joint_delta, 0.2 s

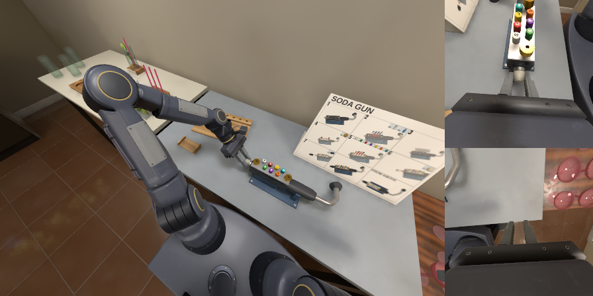R joints -11 -15 -33 108 -27 79 -17, 267 -420 183, 0 0 -100, -1 -100 0, 20. L joints 51 24 49 121 9 45 -101, 361 128 71, 0 -69 -72, -100 0 0, 23. Torso joints 496. Base. Head 33 54. Camera 33 39 620, 49 31 -81, 54 -84 0

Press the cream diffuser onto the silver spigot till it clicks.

L506503502500503499493522 B500500500
